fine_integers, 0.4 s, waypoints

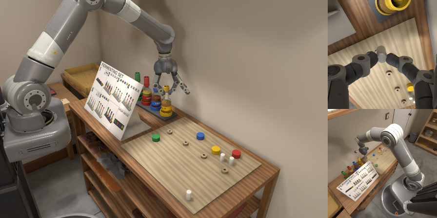R 658 168 208, 6 -1 -100, 97 -22 6, 12, tips 0 -20 174, 30 103 174, 0 16 176, -30 100 175. Base. Camera 140 -897 796, 37 78 -50, 91 -42 1
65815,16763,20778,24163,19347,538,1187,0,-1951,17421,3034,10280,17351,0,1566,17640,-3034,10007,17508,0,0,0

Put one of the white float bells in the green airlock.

64110,26520,23574,24294,19279,478,0,0,151,16518,3034,10780,17012,0,-1740,15931,-3034,10777,16948,-1,-1,-3
